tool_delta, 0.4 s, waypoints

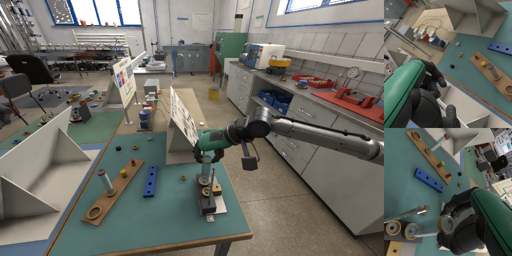R 55 356 356, 0 96 28, -98 -6 20, 24, tips 15 27 124, 25 67 125, 6 64 125, -10 43 56, -22 42 51. L -452 192 259, 1 100 1, -38 1 -93, 20, tips 16 -22 107, 17 -71 108, 6 -43 74, -10 -40 66, -21 -39 59. Base. Head -8 29. Camera 540, 1 54 84, 100 -1 0

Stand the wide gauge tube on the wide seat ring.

R497501502500500500486t503518495i498487496m500494498r500499500l501499501 L500500500500500500501t500500500m500500499r500500499l499500500 B500500500
